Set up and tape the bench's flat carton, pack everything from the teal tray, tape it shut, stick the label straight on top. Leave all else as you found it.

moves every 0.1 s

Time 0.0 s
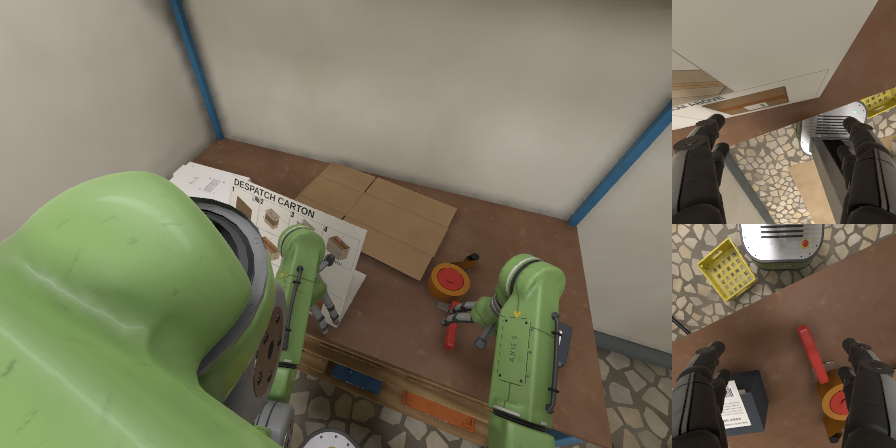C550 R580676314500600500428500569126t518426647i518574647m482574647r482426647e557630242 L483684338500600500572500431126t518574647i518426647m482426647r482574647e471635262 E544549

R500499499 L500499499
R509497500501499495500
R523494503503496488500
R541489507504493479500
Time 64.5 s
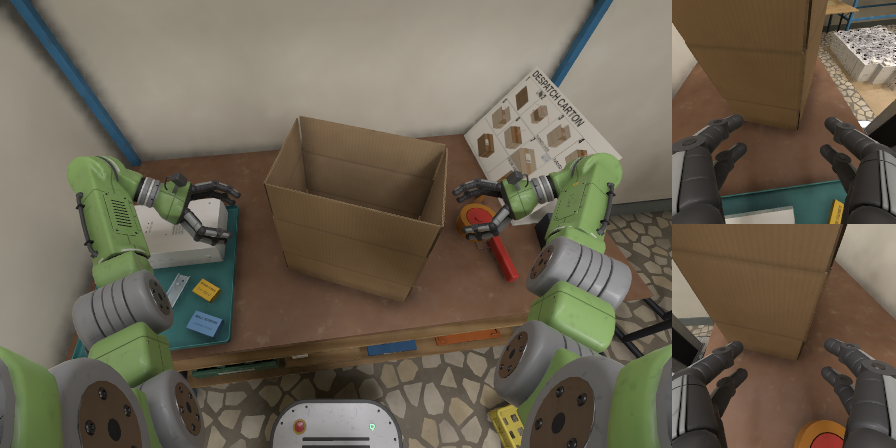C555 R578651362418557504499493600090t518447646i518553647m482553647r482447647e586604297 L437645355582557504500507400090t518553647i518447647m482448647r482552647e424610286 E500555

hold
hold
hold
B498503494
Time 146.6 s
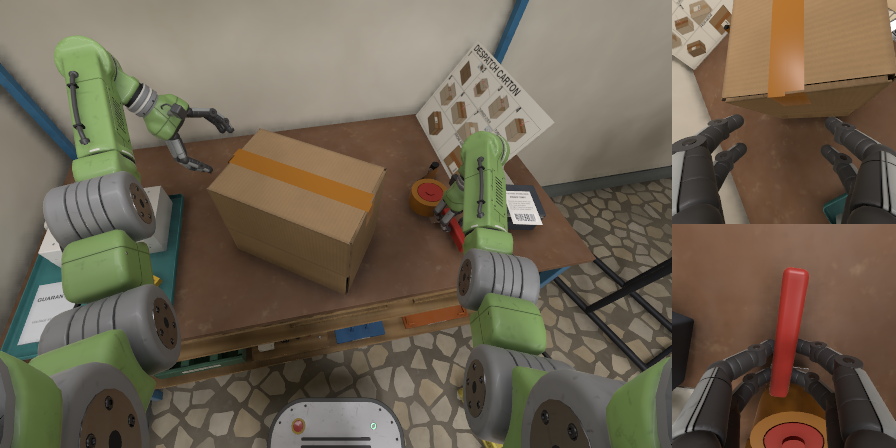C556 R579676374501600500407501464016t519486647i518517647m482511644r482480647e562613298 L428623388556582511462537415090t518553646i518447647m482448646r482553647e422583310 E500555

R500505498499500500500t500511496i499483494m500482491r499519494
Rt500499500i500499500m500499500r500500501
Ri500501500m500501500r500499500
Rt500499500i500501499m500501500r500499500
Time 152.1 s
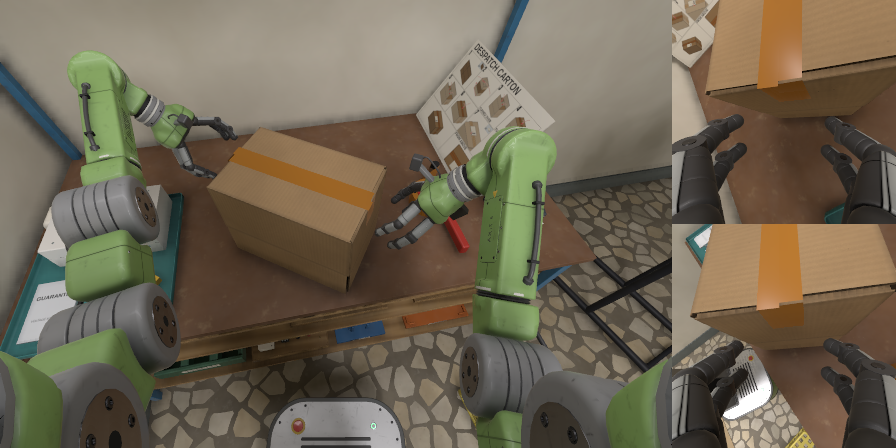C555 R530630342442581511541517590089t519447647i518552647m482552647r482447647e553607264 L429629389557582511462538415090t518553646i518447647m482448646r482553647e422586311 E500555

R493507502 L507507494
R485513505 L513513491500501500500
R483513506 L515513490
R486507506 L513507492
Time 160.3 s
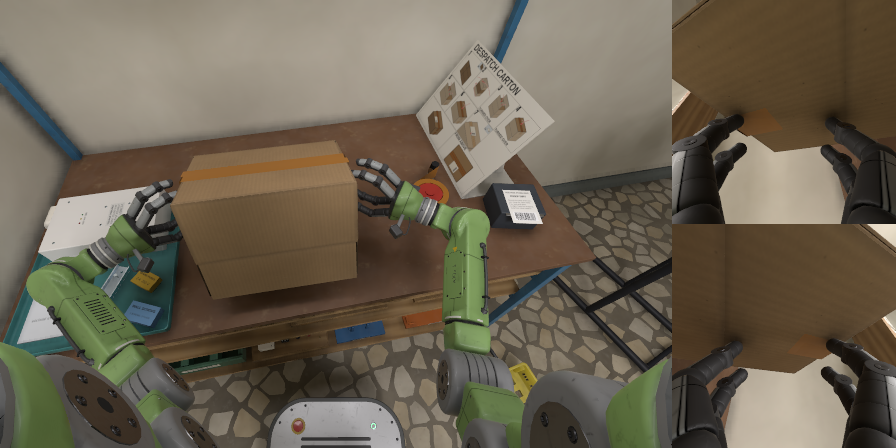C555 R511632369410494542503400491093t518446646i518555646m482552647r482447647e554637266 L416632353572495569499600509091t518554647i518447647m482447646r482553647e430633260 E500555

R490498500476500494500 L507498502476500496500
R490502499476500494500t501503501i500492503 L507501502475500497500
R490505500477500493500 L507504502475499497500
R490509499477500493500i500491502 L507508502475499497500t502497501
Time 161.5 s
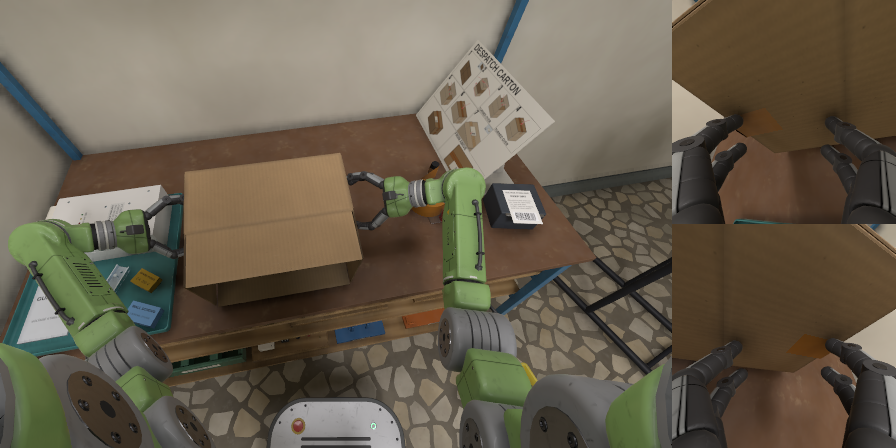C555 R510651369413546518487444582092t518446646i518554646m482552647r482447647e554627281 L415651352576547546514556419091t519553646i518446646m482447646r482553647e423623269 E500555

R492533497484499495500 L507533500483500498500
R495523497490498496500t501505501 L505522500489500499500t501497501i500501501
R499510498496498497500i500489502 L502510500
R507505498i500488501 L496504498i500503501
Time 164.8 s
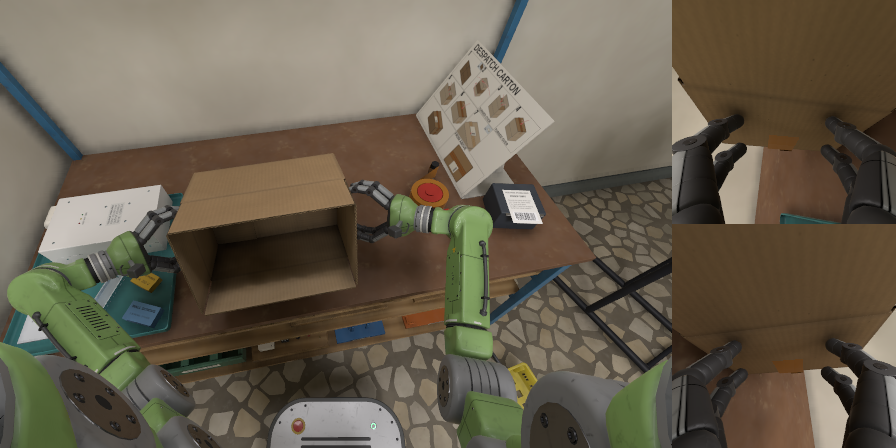C555 R510646362410528534493414550093t519445646i518555646m482552647r482447647e553635264 L415646344572529563509586450091t519554646i518447647m482447646r482553647e431632257 E500555

R490492500478499493500i500491502 L506491503477500496500
R490495500478499493500 L506494503477500497500t501497501
R490497500478499494500i500490502 L506495503477500497500
R490499500477498494500t501504501i500489502 L507498503477500497500i500499500
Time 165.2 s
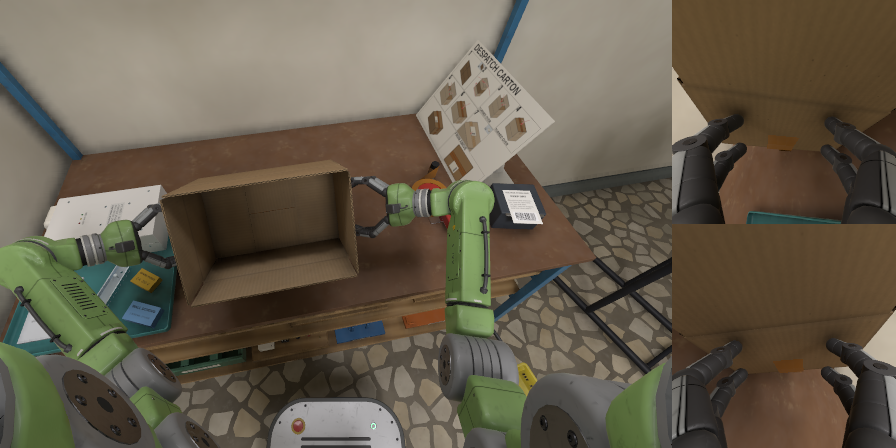C555 R510645362412540525489431572093t519446646i518555646m482552647r482447647e554630271 L415644344574542553513568428090t518553647i518447647m482447646r482553647e428626261 E500555

R490500501477498494500 L507500504477500496500
R490503501478498493500t501504501e497486527 L506503504477500496500
R490506501478498494500i500488502e496487529 L506505504477500497500
R490509501477498494500t501505501 L506508504477500497500
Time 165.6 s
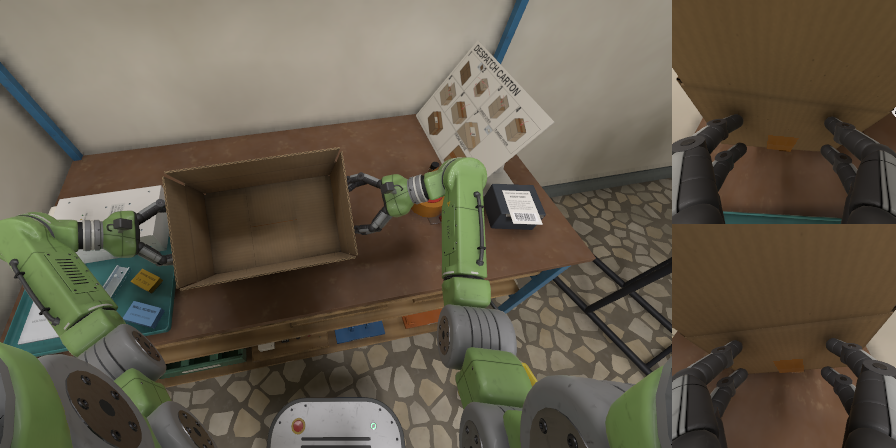C555 R509647363415551509484458589093t519446647i518555647m482552647r482447647e554625281 L414646345576552538517541411091t518553647i518446646m482447646r482553647e423619268 E500555

R490511501477498494500 L506511505477500496500
R490514501478498494500i500487501 L506514505478500496500i500500501
R490516502478498494500t501505500 L506516504478500497500
R490519501479498495500i500486501 L506519504479500497500
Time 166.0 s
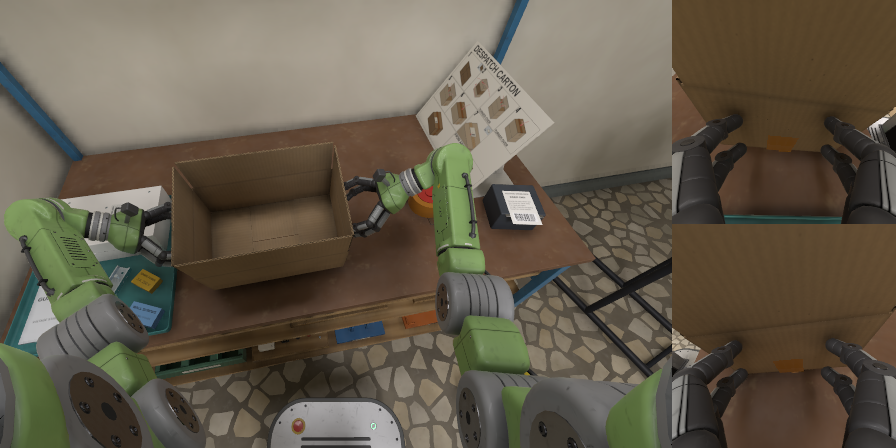C555 R508653364418557489482493598093t518446647i518554646m482552647r482447647e553619292 L413653346580557519519507402091t518552647i518446646m482447646r482553647e417611277 E500555

R491521501481498495500 L507521504481500498500
R492521500485498496500t501506500 L507521504485500498500i500501501
R493518500489498497500 L507518503488500499500
R498512498493498497500i500486502 L503510501493501500500
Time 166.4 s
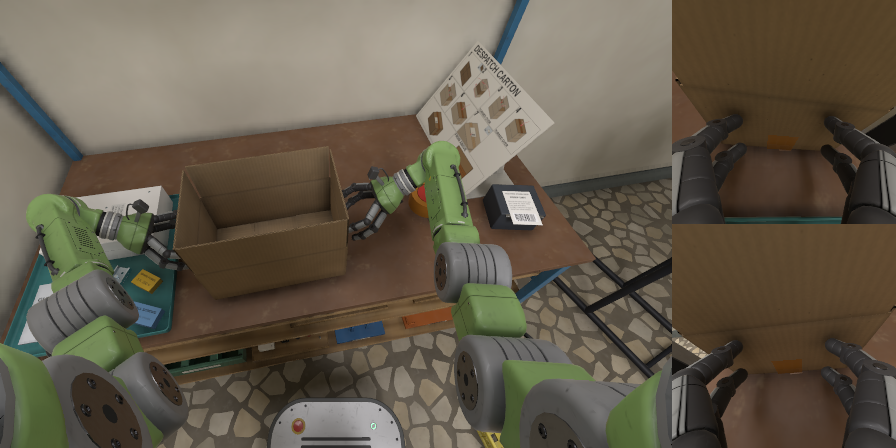C555 R507660366420556479482511598091t519447646i518554646m482552647r482447647e553612302 L413660346582556509519488403091t519552647i518446646m482447646r482553647e412608284 E500555

R504504497 L498501499t501499500
R513498498t500501500i500489501 L490496496i500501501
R519493501t499497500i500498500 L483493495
R515494502t499496500i500508499 L486494496t499501500i500500499
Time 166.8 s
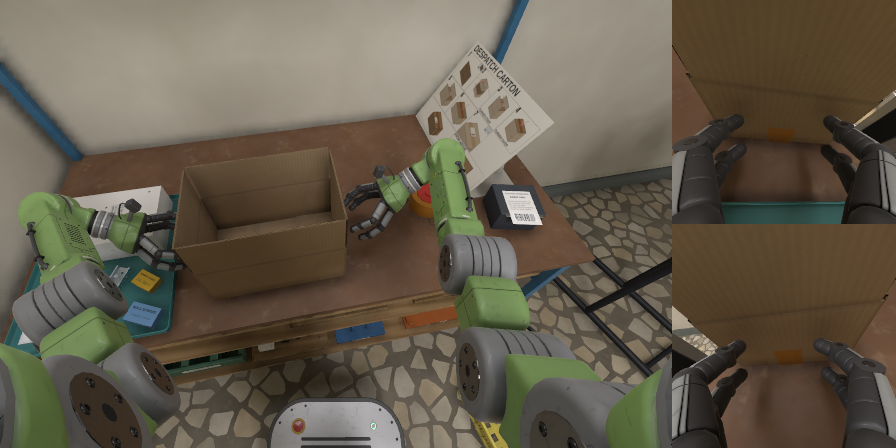C555 R511660366421557476481514597075t519450647i518541648m482552647r482447647e555610305 L409660346582556507518486403088t520551647i518447647m482447646r482553647e409605286 E500555

R507497500i500511499 Li500500499
Rt500498500i500509499 Lt499502500
hold
hold
hold
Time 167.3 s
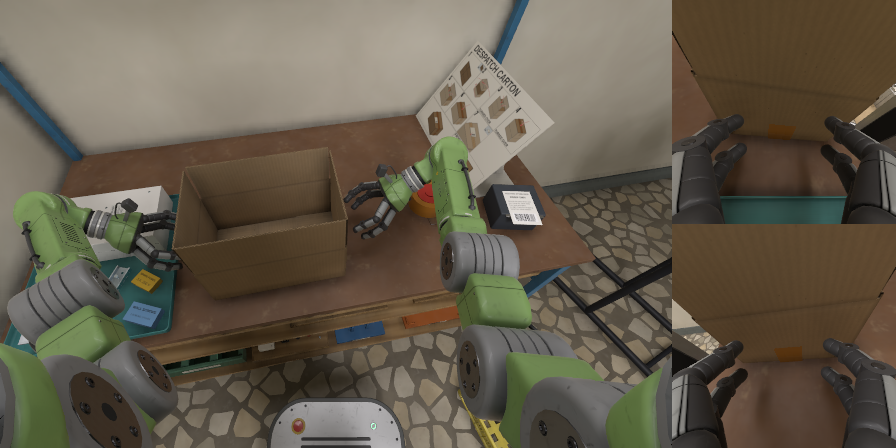C555 R513660366422557476481514597089t519447647i518552647m482552647r482447647e555609305 L407659345582557507518486403090t519553647i518447646m482447646r482553647e408605287 E500555

R502493501498505499500i500501500m500501500 L489490502498498501500m500499500
R503486505495511497500t500499500i500502500m500502500r500498500 L476481506496495502500t500501500i500499500m500498500r500501500
R504478508493516494500 L464468511495492505500
R504473510491520493500t500498500i500502500m500502500 L460460514492489506500t500502500i500498500m500498500r500502500e478470512
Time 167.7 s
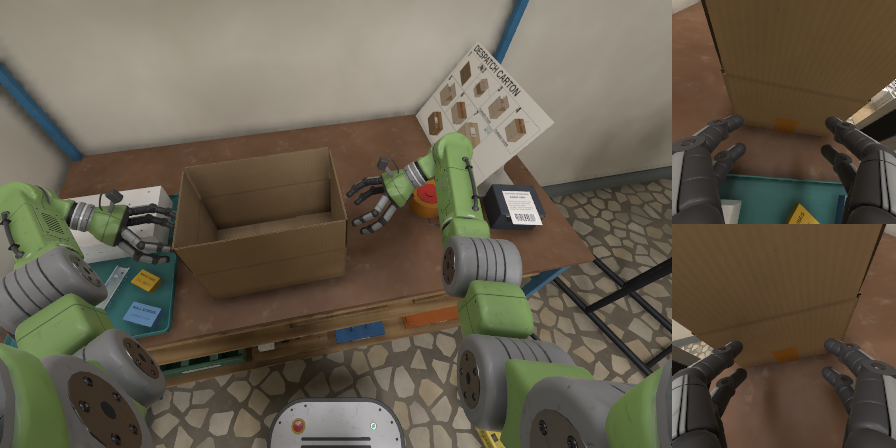C555 R514655368422560483494520598091t519446647i518553647m482554647r482446647e555609302 L399653348580559509524482405091t519554647i518447646m482446646r482554647e402598289 E500555

R505470511490522493500i500502500e500497493 L466449521490486509500i500498500e485470512
R506471512490522493500t500498500i500502500m500502500r500498500e500499498 L480445525487483510500t500502500i500498500m500498500r500502500e497471511
R506471513490522493500e500501499 L500443529486480512500t500502500i500498500m500498500r500502500e511476510
R506471512490523493500t500498500i500502500m500502500r500498500e499502500 L517445531485479512500i500498500m500498500r500502500e521477510
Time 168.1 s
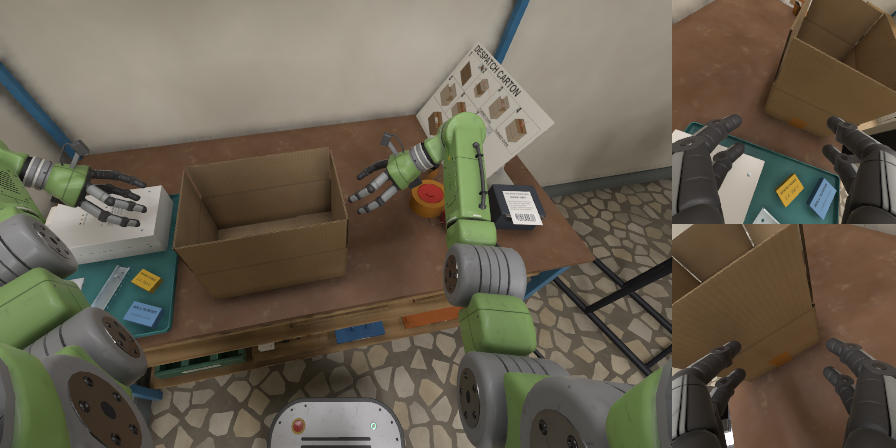C555 R516643375425567498527533590095t519444647i518555647m482555647r482444647e556609299 L389632359568571515548471417095t519556647i518445647m482444647r482555647e401585294 E500555

R505470512490523493500e498501500 L533450530485480511500t500502500i500497500m500497500r500503500e529482511
R505470512490522492500t500498500i500502500m500502500r500498500 L544455528486481510500m500498500
R504470512490522492500 L552464524488483509500t500502500i500498500m500498500r500502500e536488512
R504470512490522492500t500498500i500502500m500502500r500498500e497486502 L557469522489485508500t500502500i500498500m500498500r500502500e536488512
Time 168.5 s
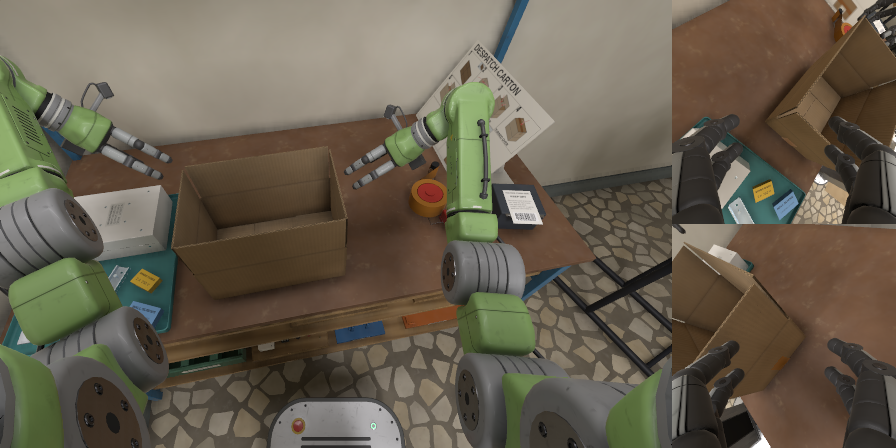C555 R518631380435575510557540571099t519442647i518557647m482557647r482443647e553606299 L404614371552584516573466441100t519558647i518442647m482442647r482558647e413578297 E500555

R504471512490523492500e497492505 L561475520490487507500i500498500m500498500r500502500e536490513
R504471512490522492500t500498500i500502500m500502500r500498500 L563478518491488506500t500502500i500498500m500498500r500502500e536492514
R505470513489522492500e495482509 L564480517492489506500e535492514
R505469513490522492500i500502500m500502500r500498500 L565483516492489506500t500502500i500498500m500498500r500502500
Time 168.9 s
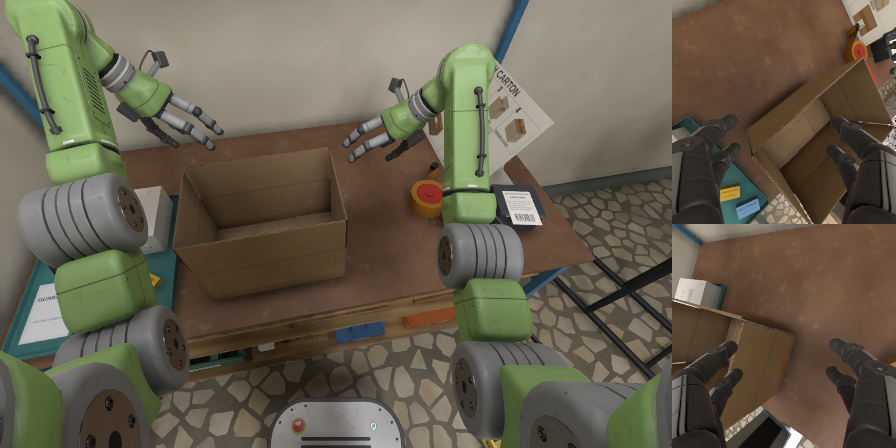C555 R519620386448583518580541543103t519440647i518559647m482559647r482441647e551599304 L429606379541590513585467459104t519560647i518440647m482440647r482560647e428575302 E500555

R504472513490523492500t500499500 L566488513493490505500
R503468514490523492500t500498500i500502500m500502500r500498500 L566488512494492504500
R503471512490522492500m500502499r500498499 L567493510495493504500e535493514
R504471512491521493500e494474510 L565496509496494503500e534496514
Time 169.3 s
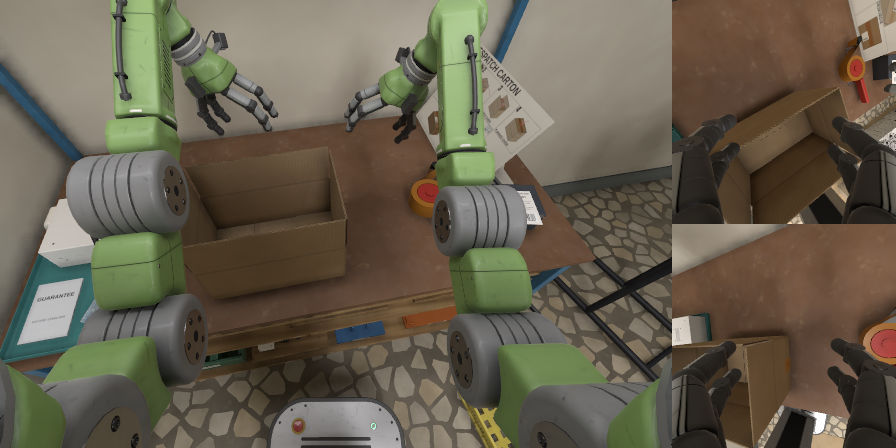C556 R521609392463591518593535509106t519438647i518561647m482561647r482439647e547584310 L456601384533594508592470474107t519561647i518439647m482439647r482561647e443569307 E500555

R503475510492518494500i500501500 L555498506497495502500
R503481507493514495500 L541499504497496502500e522501512
R501487503497508496500 L523497502
hold
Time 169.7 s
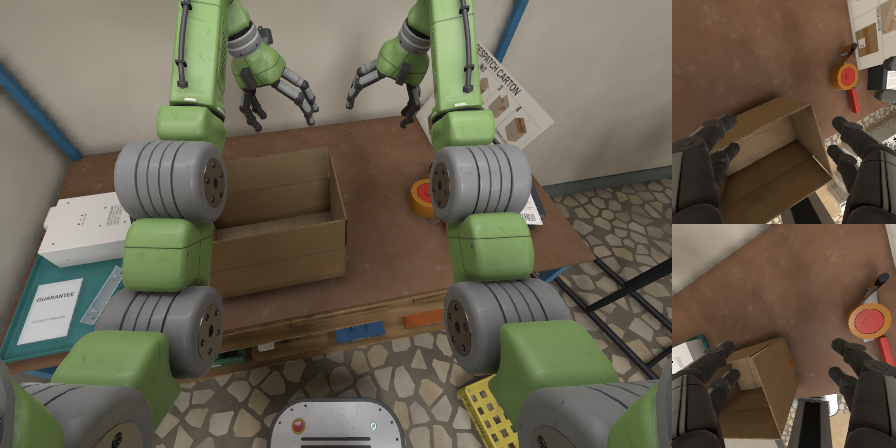C556 R522601395473595516595529487108t519438647i518562647m482562646r482438646e544573315 L473601387529595506594472480107t519562647i518439647m482439647r482561647e452569311 E500555

hold
Re500478494
Re500477494
Re502477494
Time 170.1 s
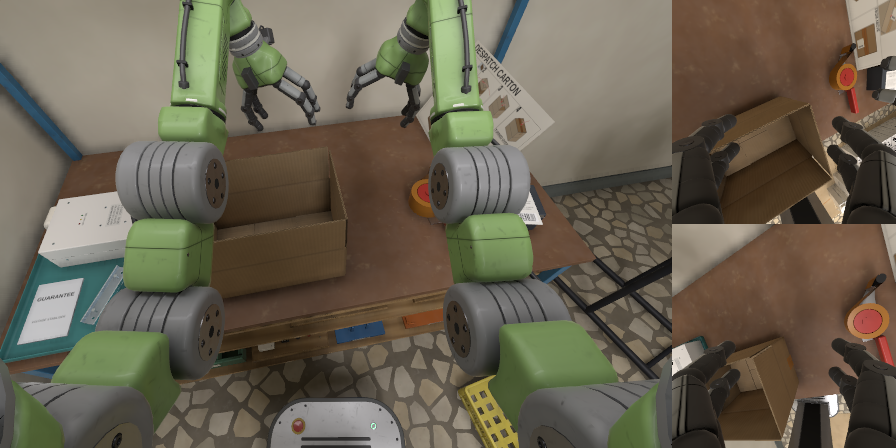C555 R522600395474595517595528487108t519438647i518562647m482562646r482438646e544574315 L473601387530595506594472480107t519561647i518439647m482439647r482561647e453569311 E500555

hold
Re502477494
Re500477494
R500499498
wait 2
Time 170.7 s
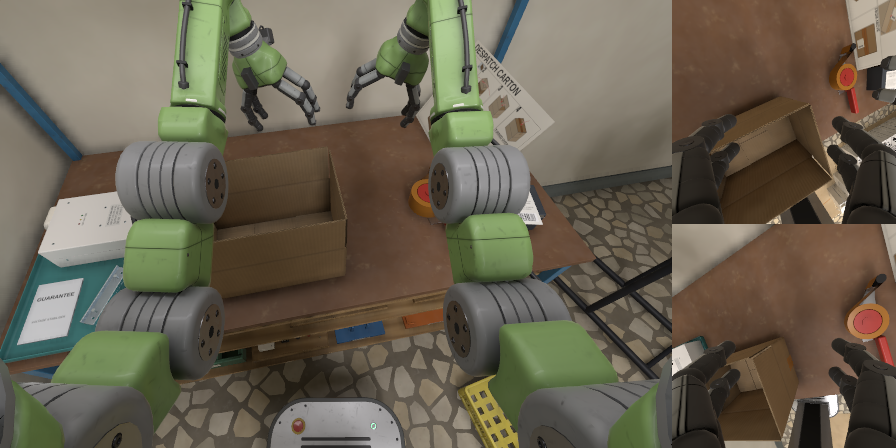C555 R522601395474595517595528487108t519438647i518562647m482562646r482438646e544574315 L473601387530595506594472480107t519561647i518439647m482439647r482561647e452569311 E500555

B500502501
B500508503
B500516506
B500526510
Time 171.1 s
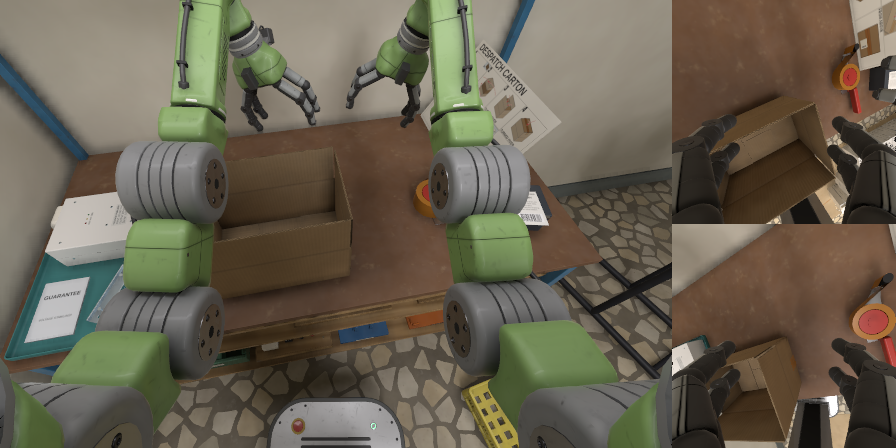C556 R522601395473595517595529487108t519438647i518562647m482562646r482438646e543574314 L473600387529595506594472480107t519562647i518439647m482439647r482561647e452569311 E500555

L494500498 B500535514
B499543518
B499549520
B499555523
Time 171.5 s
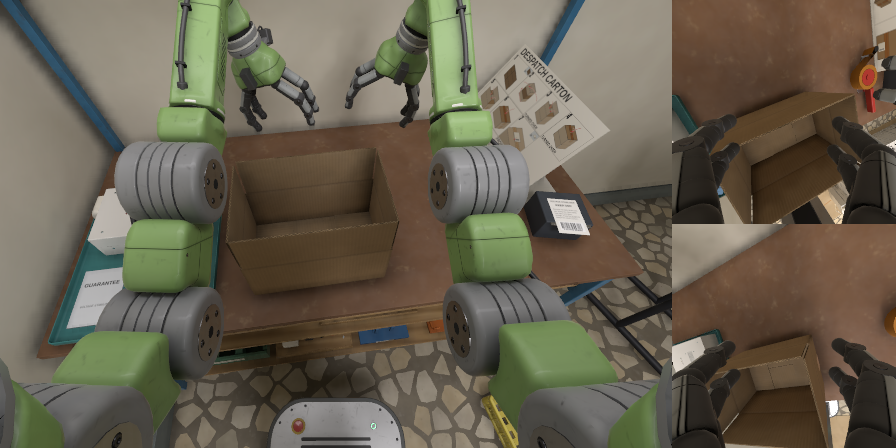C556 R522601395474595517595528487108t519438647i518562647m482562646r482438646e547574314 L473601387530595506594472480107t519561647i518439647m482439647r482561647e455569311 E500555

B499560525
B499564526
B499567527
B498569528
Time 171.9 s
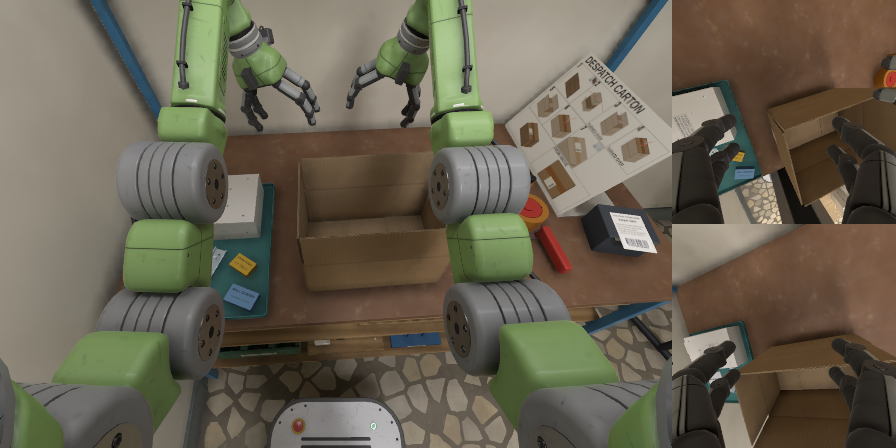C556 R522601395474595517595528487108t519438647i518562647m482562646r482438646e548574314 L473601387530595506594472480107t519561647i518439647m482439647r482561647e456569311 E500555

B498568528
B499568528
B499565527
B499561525
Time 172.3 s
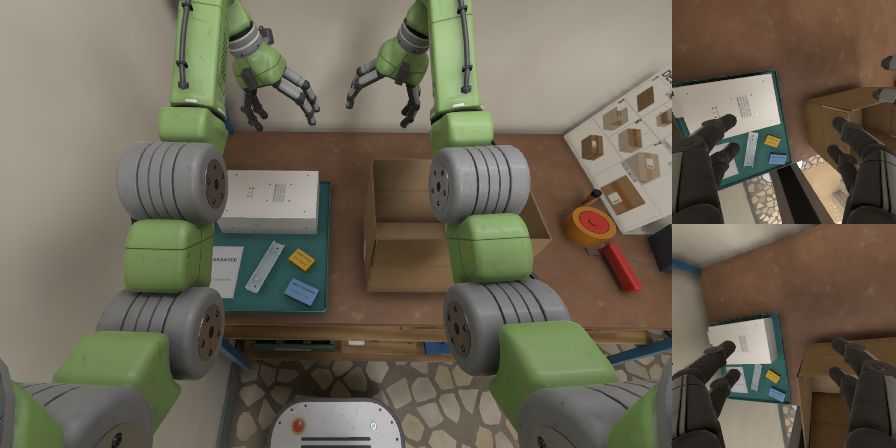C556 R523601395474595517595528487108t519438647i518562647m482562646r482438646e548574314 L473601387530595506594471480107t519561647i518439647m482439647r482561647e457569311 E500555

B499556523
B499551521
B499544518
B499537515
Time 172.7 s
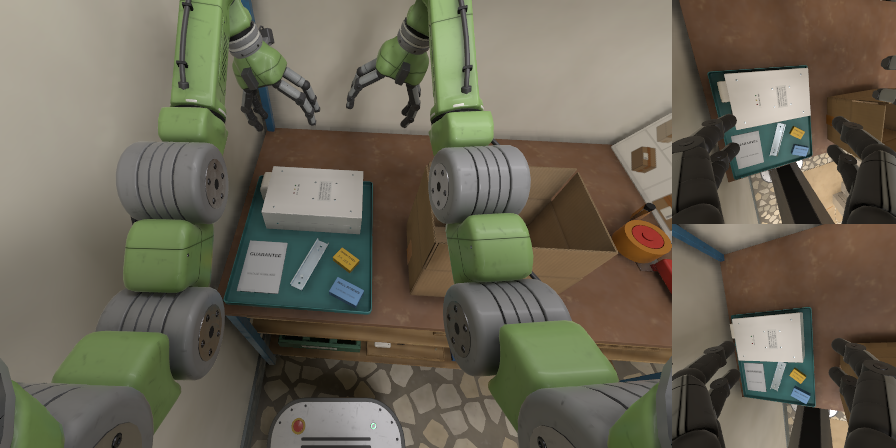C556 R523601395474595517595528487108t519438647i518562647m482562646r482438646e545574314 L474601387530595506594471480107t519561647i518439647m482439647r482561647e453569310 E500555

B500528512
B500519508
B500510504
hold
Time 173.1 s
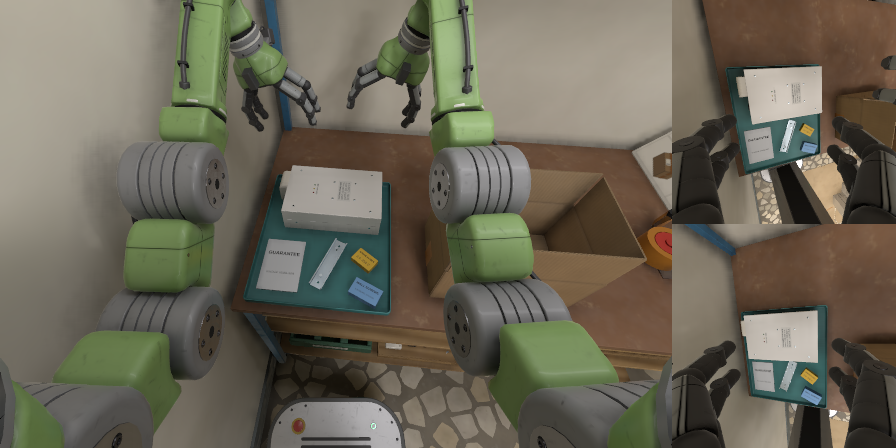C556 R523601395474595517595528487108t519438647i518562647m482562646r482438646e545574315 L474601387530595506594471480107t519561647i518439647m482439647r482561647e454569311 E500555

hold
hold
hold
hold
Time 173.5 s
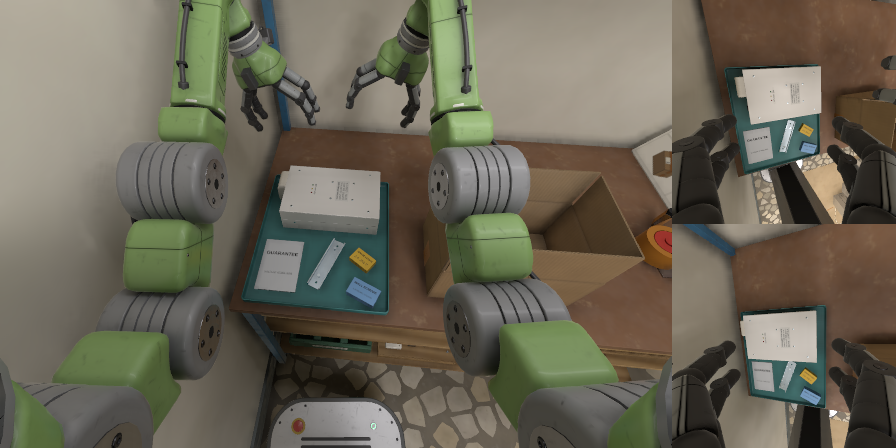C555 R522601395474595517595528487108t519438647i518562647m482562646r482438646e543574315 L473601387530595506594472480107t519561647i518439647m482439647r482561647e452569311 E500555

R498511498 L498511498
R499524498e500512496 L499524498
R500540499e500518494 L500539498e500517501
R499547499 L499547498
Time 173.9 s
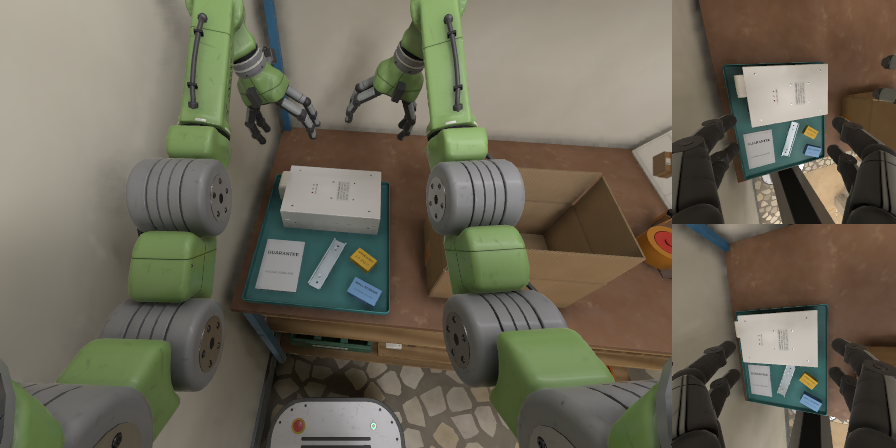C556 R522613396474595516595528487108t519438647i518562647m482562646r482438646e544579313 L473612387530595505594472480107t519561647i518439647m482439647r482561647e452575310 E500555

R499553499 L499552498
R498553498 L498554497
R498552499 L498552498501499500500
R498551499 L498552498
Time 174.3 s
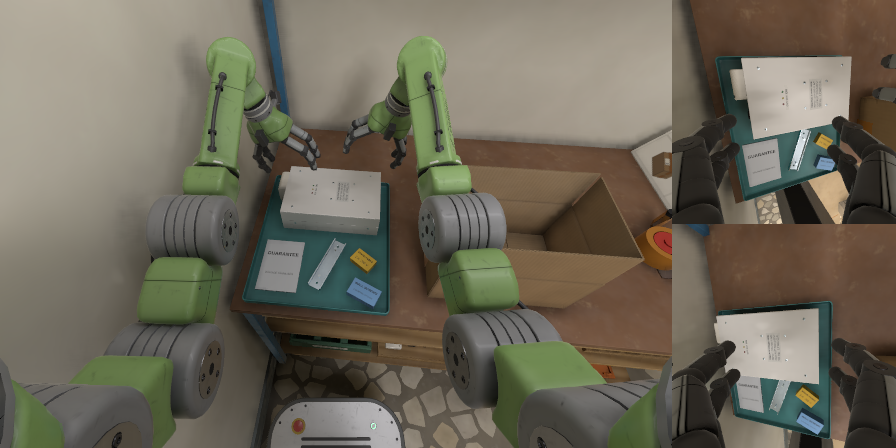C556 R521632396474595516595528487108t519438647i518562647m482562646r482438646e544592310 L472632387530595506594472480107t519561647i518439647m482439647r482561647e452588307 E500555

R499543499 L499543498
R499532499 L500532498
R500517498e500512501 L500517498
hold
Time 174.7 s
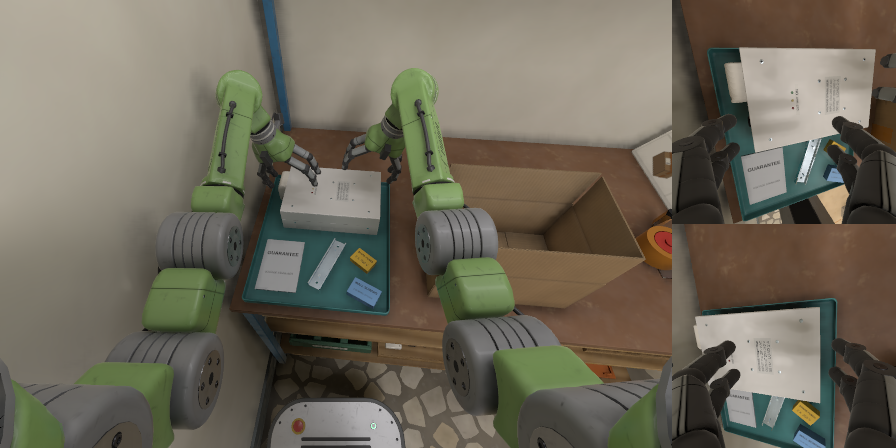C556 R521645396474595516595528487108t519438647i518562647m482562646r482438646e543598309 L472645386530595506594472481107t519561647i518439647m482439647r482561647e452595305 E500555

R500499498500500500500
hold
hold
R500499499
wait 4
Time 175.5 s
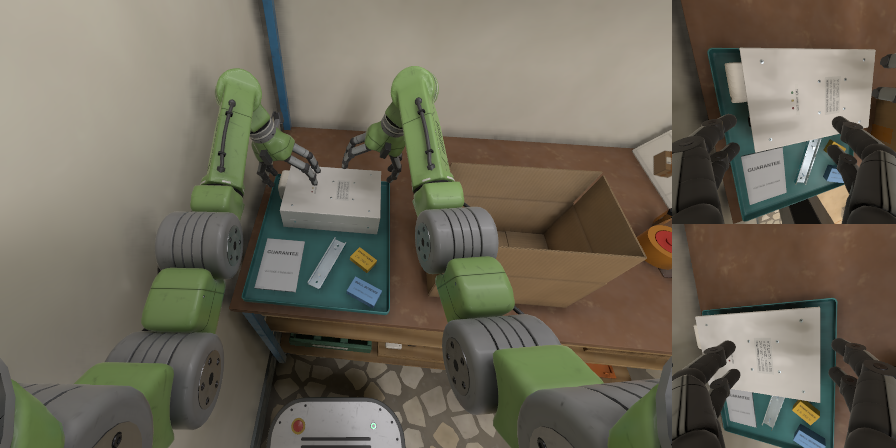C555 R521645396474595516595528487108t519438647i518562647m482562646r482438646e543598309 L472645386530595507594472481107t519561647i518439647m482439647r482561647e452596305 E500555

R500507499 L501507499
R500517499 L502516499
R500527499 L502527500500500499500
R500531499 L502531500501501499500
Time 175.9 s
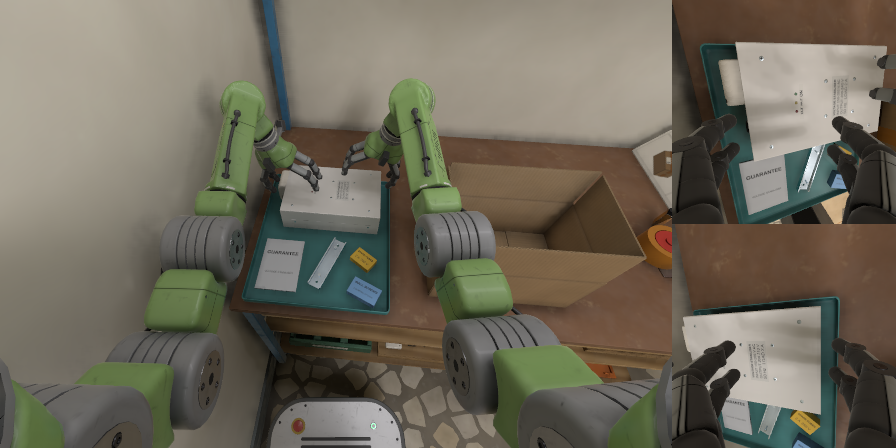C555 R521653396474595516595528487108t519438647i518562647m482562646r482438646e543601309 L473653387531595506594471481107t519561647i518439647m482439647r482561647e452598305 E500555

R499530499 L502530499
R498524499 L503523499
R495515499 L505516498
R492508499 L507509498
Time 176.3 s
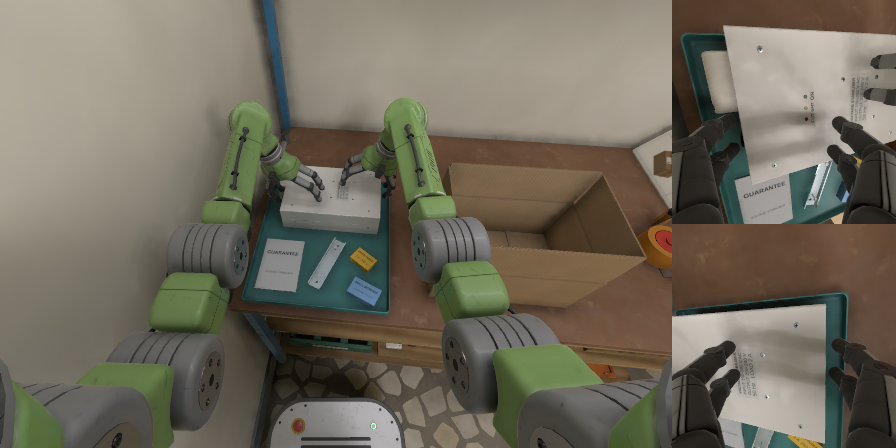C556 R520662396474595516595528487108t519438647i518562647m482562646r482438646e543604308 L474662387531595507594471480107t519561647i518439647m482439647r482561647e452603305 E500555

R490503499501500500500 L510503497
R489500499 L511500497
R488499500 L513499497
R486500500 L514499497
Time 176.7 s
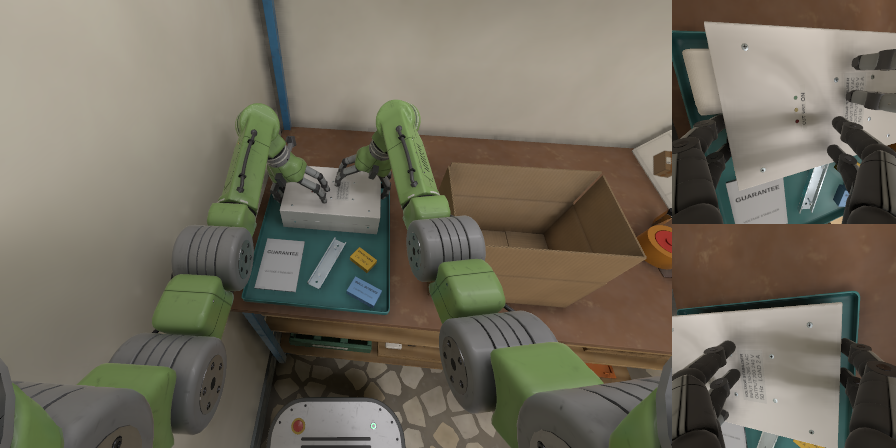C555 R516663397475595516595527487114t519438647i518568645m482571644r482438646e541604309 L478663386530595507594472480116t519561647i518429644m482432645r482561647e454604304 E500555

R484499500i500494501m500491503 L515499497i500509502m500505501
R484499500i500490502m500486504 L516499498i500514504m500510503
R487499499i500484504m500480506 L513499498i500519505m500515504
R489499499i500479505m500475507 Li500525506m500520505
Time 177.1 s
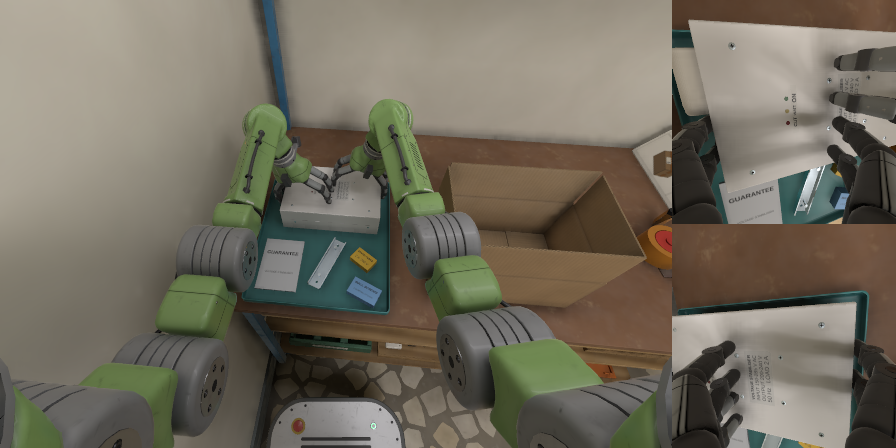C555 R513663397476596516596526487123t519438647i518577642m482579641r482438646e539603310 L480663386529596507594473481125t519562647i518421641m482423642r482561647e456603304 E500555

Ri500475506m500470508 Li500529507m500524506
Ri500472506m500467508 Li500533507m500527506
Ri500469506m500463508 Li500536507m500530506
Ri500467506m500460507 Li500539507m500532506
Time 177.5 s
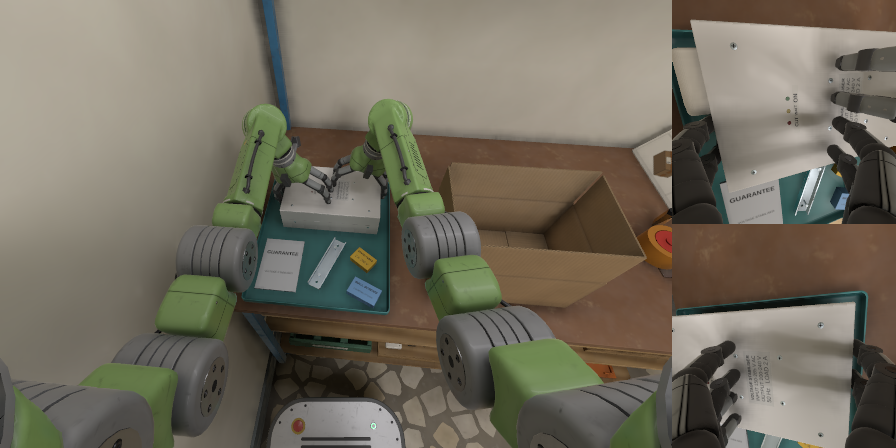C555 R514663397477596516596525487122t519438647i518576642m482578642r482438646e539603310 L480663386528596507595474481123t519562647i518423642m482425643r482561647e456603304 E500555

R490498499i500464506m500457507 Li500541507m500534506
Ri500462506m500455506 L511498498500501497500i500543506m500536506
Ri500461505m500453505 Li500545505m500537505
Ri500460505m500452505 Li500547504m500539504
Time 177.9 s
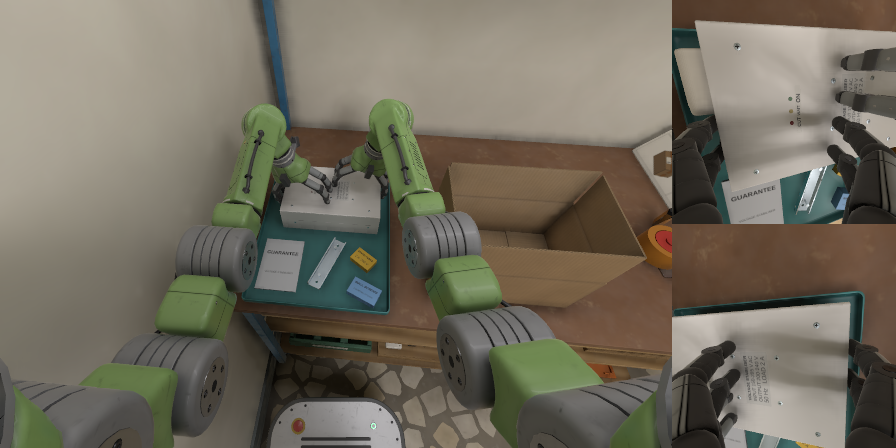C556 R515663397478596516596524487117t519438647i518572644m482574643r482438646e539603310 L479663386527596507595474482120t519561647i518426643m482428644r482561647e456603304 E500555

Ri500459504m500450504 Li500549504m500540504
Ri500458503m500449503 Li500551503m500541503
Ri500457503m500447503 Li500552502m500542503
Ri500456502 Li500553502m500543502
Ri500455502m500448502 Li500552502m500544502
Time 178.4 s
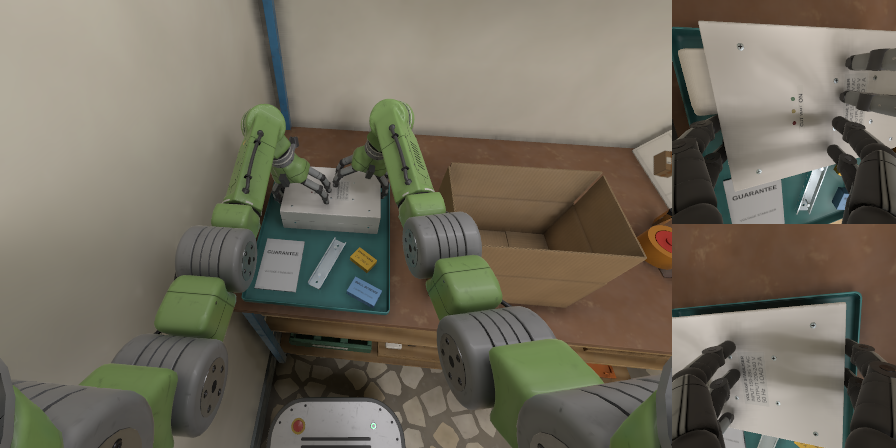C556 R515663397478596516596524487114t519438647i518568645m482571644r482438646e540603310 L478663386527596507595475482116t519561647i518429644m482432645r482561647e455603304 E500555

Ri500454502 Lm500545502
Ri500454501 Lm500546502
Ri500453501 Lm500547501
Ri500453500 Lm500547501
hold
R484497499 L517498498m500547500
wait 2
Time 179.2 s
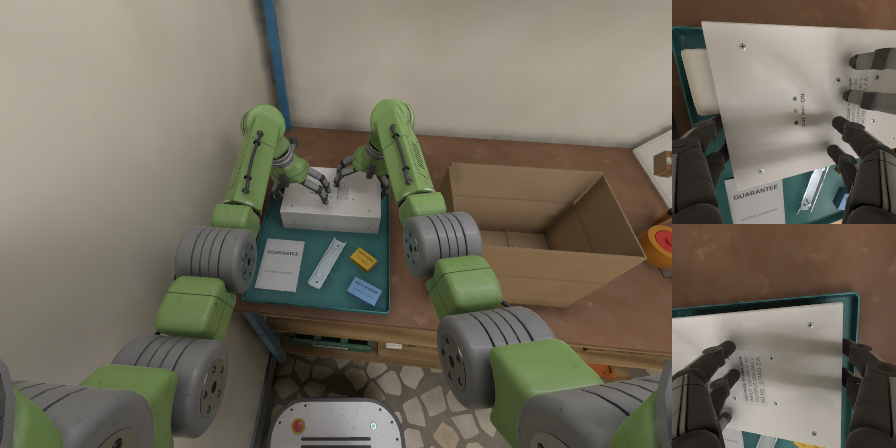C556 R516663397478596516596524487112t519438647i518566645m482569645r482438646e540603310 L478663386526596507595475482115t519561647i518431645m482434645r482561647e455604304 E500555

Ri500454500
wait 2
L517497499
R482497499 L518497499
R481496499 L519497499
R480494498 L519495499
R480492498 L520492500
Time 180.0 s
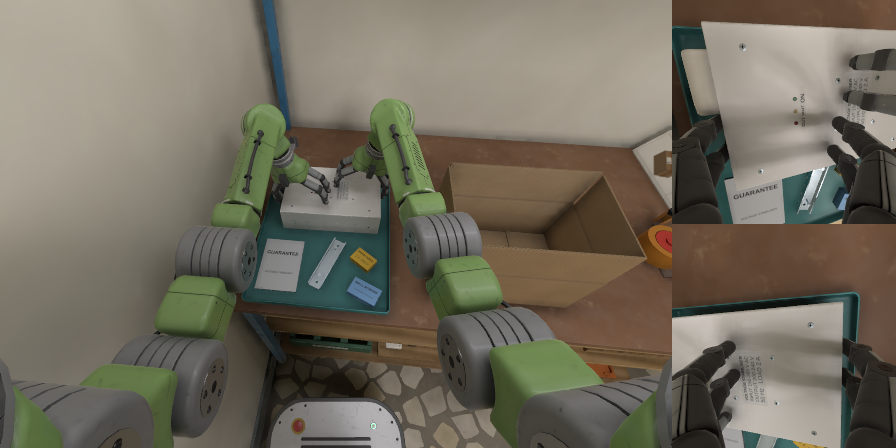C556 R516663396479596515596523488112t519438647i518566645m482569645r482438646e540603309 L478663385526596507595476483115t519561647i518431645m482433645r482561647e455603303 E500555

R480490499 L520490500
R480487499 L519487499
R480485498 L519485499
R481482497 L520482499
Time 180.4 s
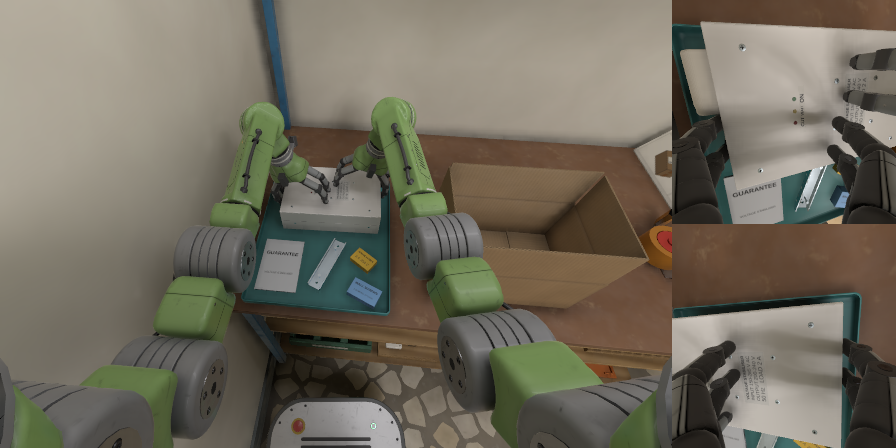C556 R515662395477596515596524488113t519438647i518567645m482570645r482438646e540603308 L478662384527596506595475484115t519561647i518430645m482433645r482561647e455603302 E500555

R481478497 L520478500
R481477498 L519477500
R480481498 L519479500
hold
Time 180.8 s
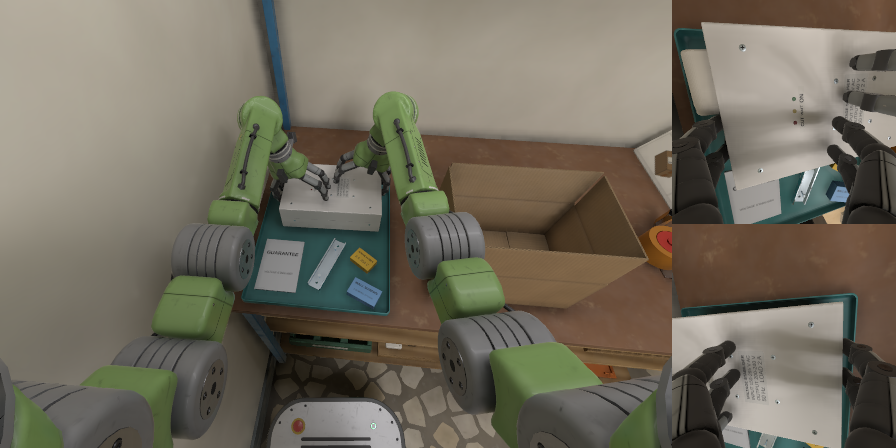C556 R516659395477596515596525488113t519438647i518567645m482570645r482438646e540602308 L478659384527596506595474484115t519561647i518430645m482433645r482561647e455601302 E500555

hold
R481488499
hold
hold
hold
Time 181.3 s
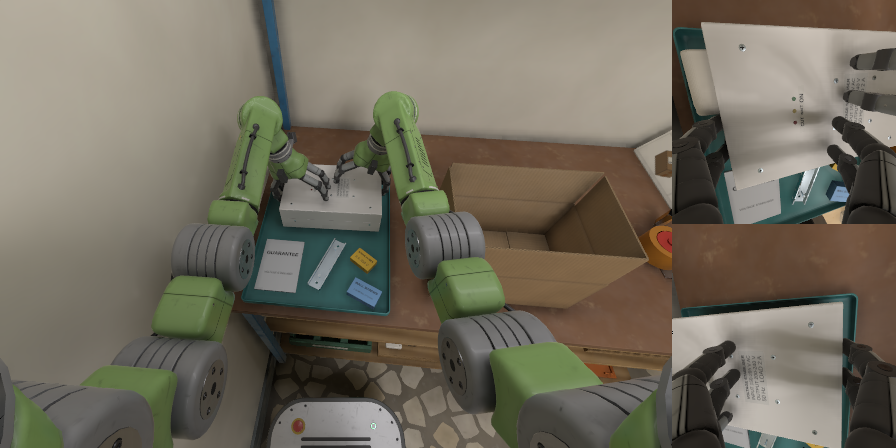C556 R516659395477596515596525488113t519438647i518567645m482570645r482438646e540602308 L478659384528596505595474484115t519561647i518430645m482433645r482561647e455601302 E500555

R480483498 L519482501
R480474499 L519474501
R480464499 L519464501
R481456498 L519456500
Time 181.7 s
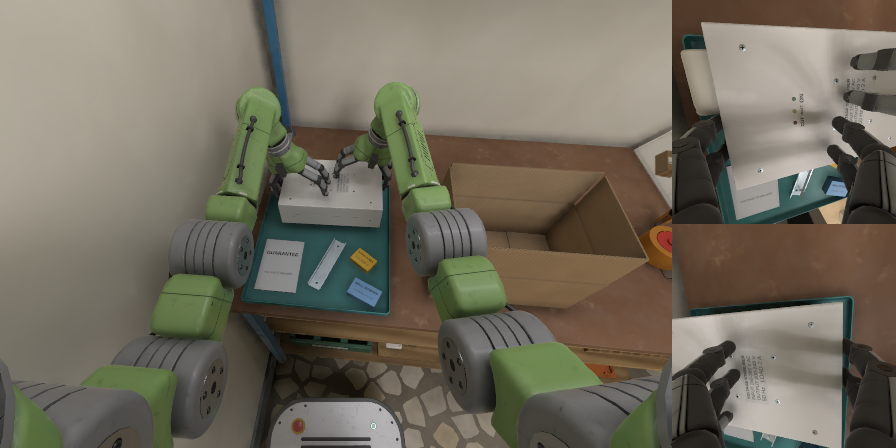C556 R516653395477596515596525488113t519438647i518567645m482570645r482438646e540600308 L478653384528596506595474484115t519561647i518430645m482433645r482561647e455599302 E500555

R481452497 L519451499
R481449498 L519448500
R481449498 L519448500
R481449498 L519448500
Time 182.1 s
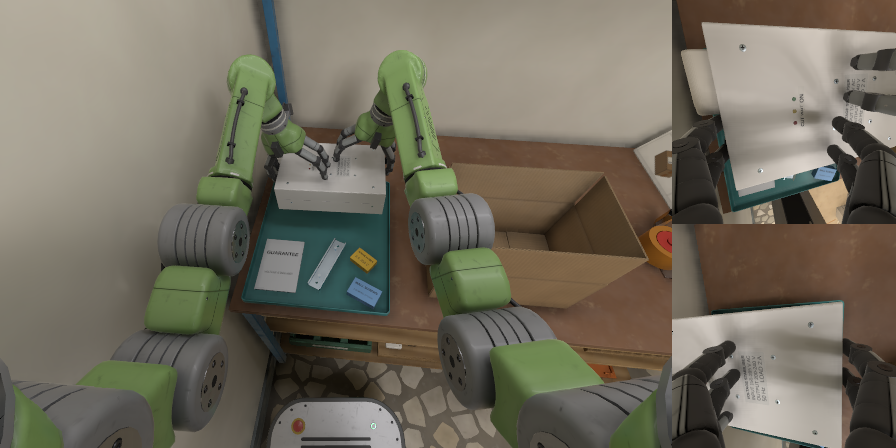C556 R516637396477596515596525488113t519438647i518567645m482570645r482438646e540593309 L478637384528596506595474484115t519561647i518430645m482433645r482561647e455591303 E500555

R481450497 L519449499
R481449497 L519449499
R481449497 L518448498
R481448497 L518448498
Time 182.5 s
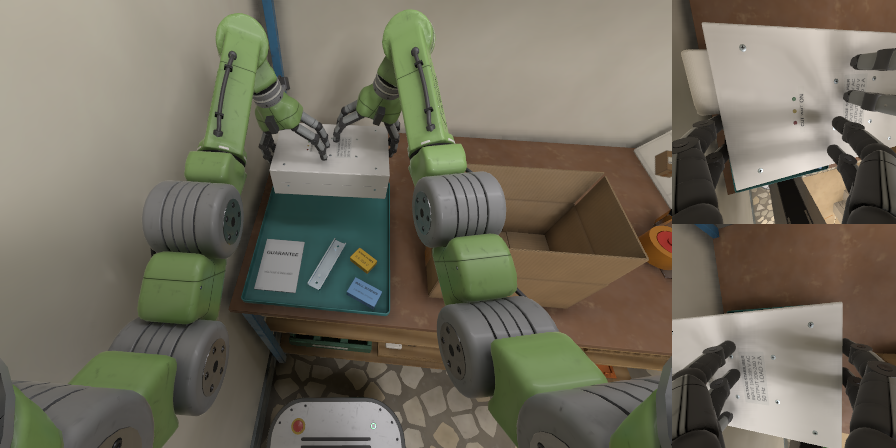C556 R516624396477596515596525488113t519438647i518567645m482570645r482438646e540583310 L478624385528596506595474484115t519561647i518430645m482433645r482561647e455580304 E500555

R481449496 L519448498
R481449496i500453500 L519449498
R481449496 L519449497
R481449495 L519450497
